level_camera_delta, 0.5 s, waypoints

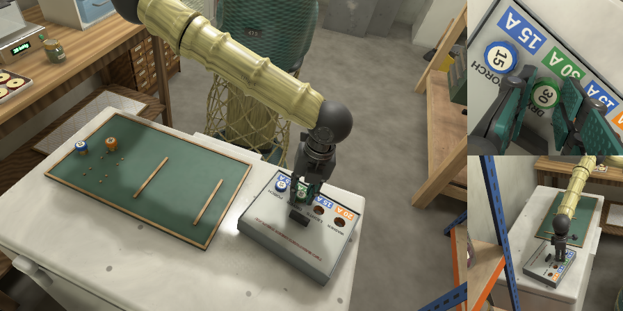R 214 613 453, 0 100 0, 98 0 -19, 29. Base. Camera 694, 5 73 68, 100 -7 0

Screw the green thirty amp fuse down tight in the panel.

R501501501500618500483 B500500500
